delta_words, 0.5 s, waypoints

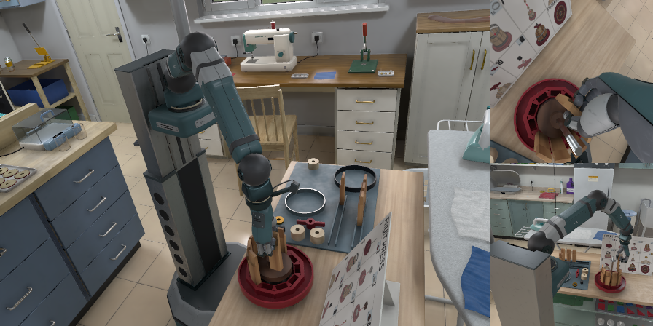R -13 701 743, 28 80 54, -37 60 -71, 0, tips 17 53 117, 22 65 94, 5 68 99. Base. Camera 1699, -7 53 85, 99 14 0

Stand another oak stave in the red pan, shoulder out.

R left 38 down 34 near 16 ccw 7t501513492i500499501m500498501 B500500500
